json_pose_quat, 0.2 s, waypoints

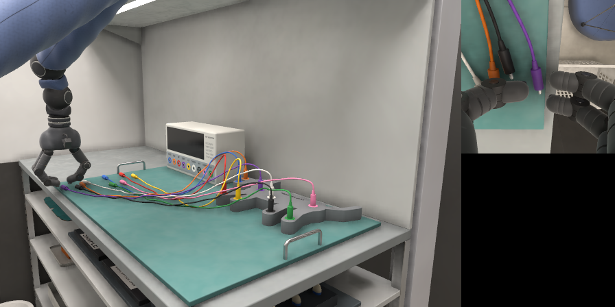R 527 77 921, 1 8 -100, -96 28 1, 20, tips 0 -22 158, 15 21 160, -15 21 160. Base. Camera -10 -1005 1230, 76 61 -19, 63 -78 0
{"arm": {"position": [0.527, 0.077, 0.921], "rotation": [0.028, -0.599, 0.800, 0.026], "gripper": 0.020, "thumb": [0.000, -0.022, 0.158], "index": [0.015, 0.021, 0.160], "middle": [-0.015, 0.021, 0.160]}, "base": [0.000, 0.000, 0.000]}

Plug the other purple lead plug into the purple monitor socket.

{"arm": {"position": [0.526, 0.083, 0.911], "rotation": [0.029, -0.596, 0.802, 0.022]}}
